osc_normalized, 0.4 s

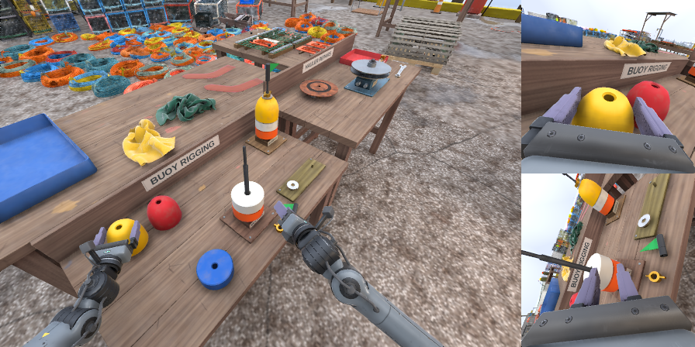R 613 -204 861, 92 7 -37, -23 -68 -70, 32. L 738 314 781, 98 -4 -18, -4 -100 0, 93. Base. Head -16 46. Camera 237 -23 1446, 67 -19 -72, -28 -96 0

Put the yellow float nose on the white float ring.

[0.000, 0.000, 0.000, 0.000, 0.000, 0.000, 0.32, -0.004, -0.039, 0.421, 0.001, 0.002, -0.006, -0.15, 0.000, 0.000, 0.000, 0.000, 0.000]
